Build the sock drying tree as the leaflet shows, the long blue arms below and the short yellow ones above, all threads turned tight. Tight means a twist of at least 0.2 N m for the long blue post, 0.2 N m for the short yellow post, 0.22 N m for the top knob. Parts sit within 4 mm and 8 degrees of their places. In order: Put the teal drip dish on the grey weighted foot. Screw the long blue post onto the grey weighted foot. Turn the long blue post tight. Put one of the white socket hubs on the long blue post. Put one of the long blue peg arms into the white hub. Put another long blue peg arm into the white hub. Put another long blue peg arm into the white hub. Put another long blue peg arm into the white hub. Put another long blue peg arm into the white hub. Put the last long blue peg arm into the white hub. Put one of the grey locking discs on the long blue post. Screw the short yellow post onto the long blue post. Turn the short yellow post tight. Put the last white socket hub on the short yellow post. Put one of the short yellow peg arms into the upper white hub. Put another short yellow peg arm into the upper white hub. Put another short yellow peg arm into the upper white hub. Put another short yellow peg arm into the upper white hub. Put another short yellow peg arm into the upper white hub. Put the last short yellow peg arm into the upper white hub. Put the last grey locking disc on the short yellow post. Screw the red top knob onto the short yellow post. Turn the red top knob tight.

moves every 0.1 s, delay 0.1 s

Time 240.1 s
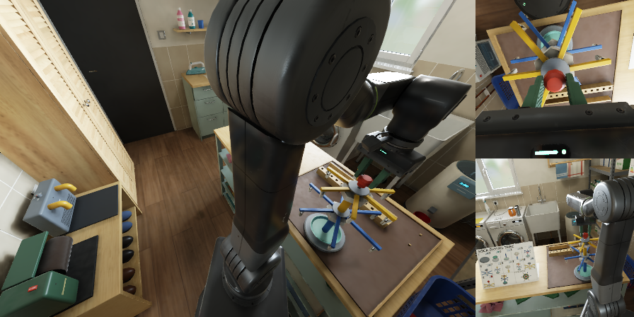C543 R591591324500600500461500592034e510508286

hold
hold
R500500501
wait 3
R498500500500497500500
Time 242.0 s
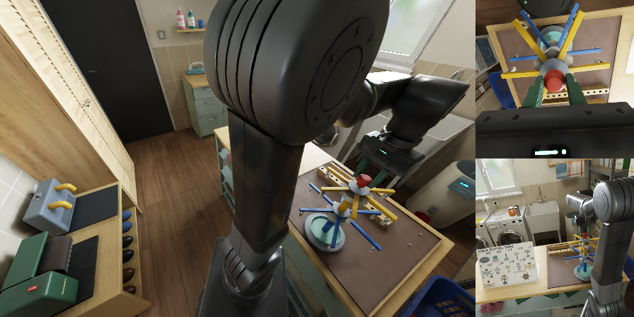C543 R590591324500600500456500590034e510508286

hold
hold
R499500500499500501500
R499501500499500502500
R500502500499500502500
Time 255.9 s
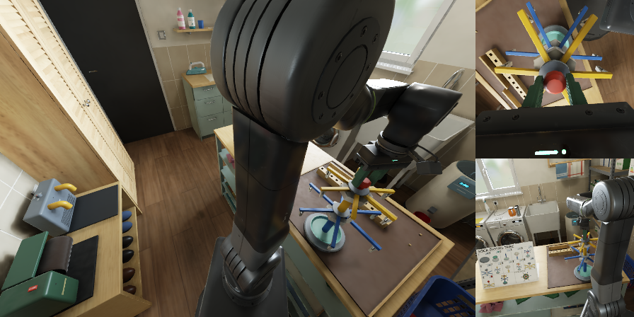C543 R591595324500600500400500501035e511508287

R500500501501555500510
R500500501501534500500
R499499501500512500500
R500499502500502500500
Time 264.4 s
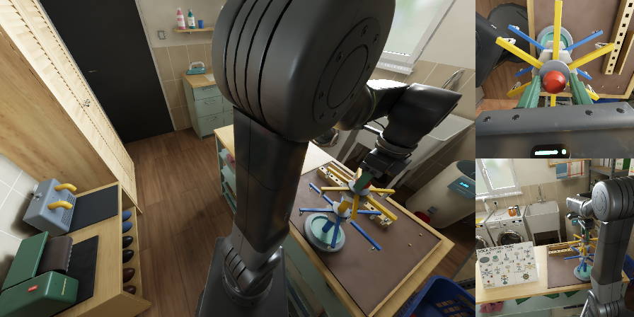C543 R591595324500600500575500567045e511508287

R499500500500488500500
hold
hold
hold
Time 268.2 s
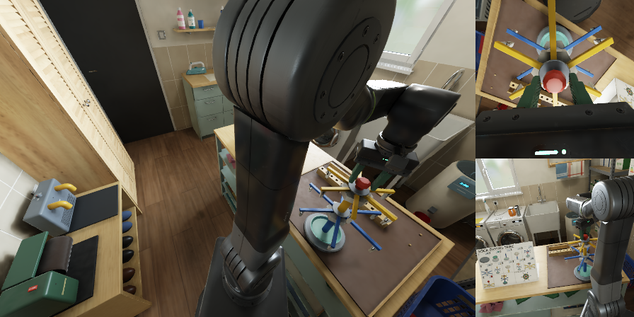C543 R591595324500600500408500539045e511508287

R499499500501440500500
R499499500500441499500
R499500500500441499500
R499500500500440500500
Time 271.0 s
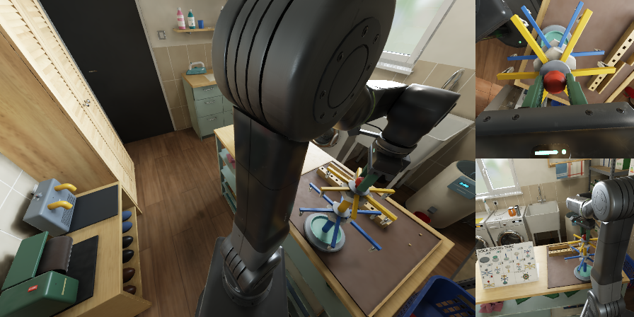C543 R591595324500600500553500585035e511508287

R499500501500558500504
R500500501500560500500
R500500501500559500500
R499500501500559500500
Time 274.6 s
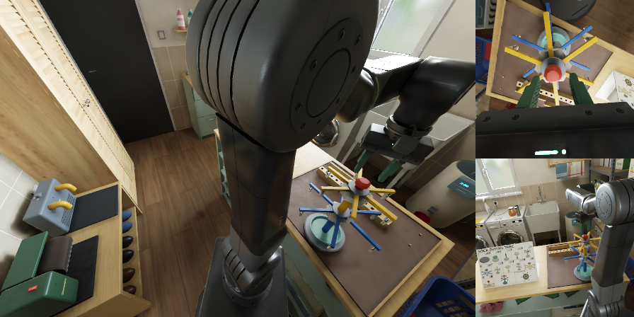C543 R588581322500600500414500551046e505508283

R480476488500464500540
R481482489500469500540
R484492491500479501539
R488499493500489501500
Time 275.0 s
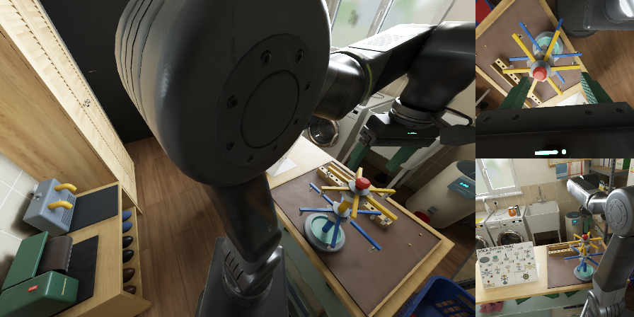C543 R580571317501600501400501498089e496509276

R494501496499495500500
hold
R500501501500500500500
hold
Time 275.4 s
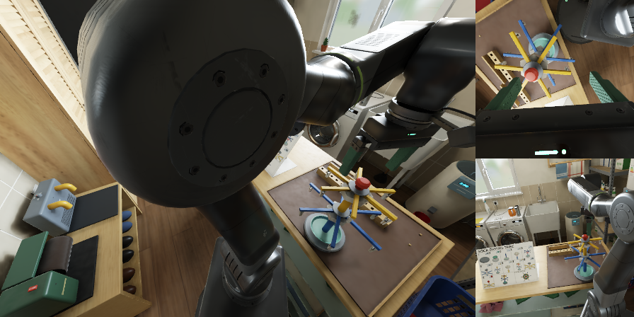C543 R577570315500600500401500487110e494510274

hold
hold
hold
hold
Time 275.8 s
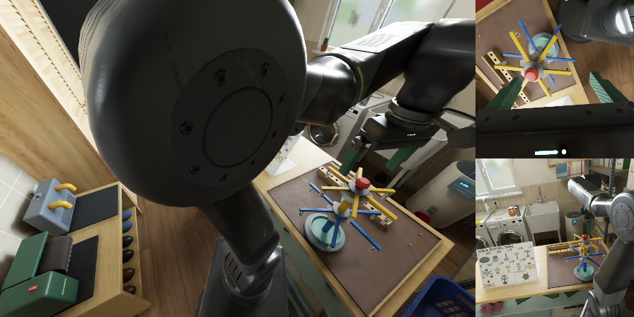C543 R577571315500600500401500487110e494510274

hold
hold
hold
hold
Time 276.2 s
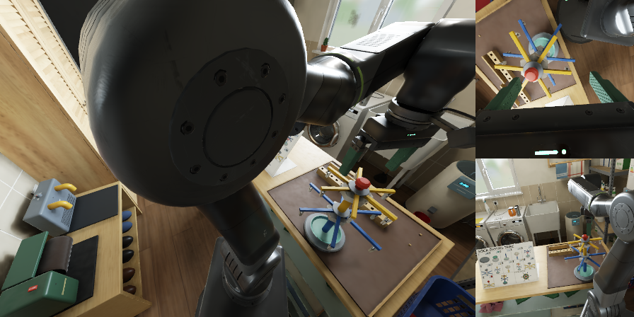C543 R577571315500600500401500487110e494510274

done
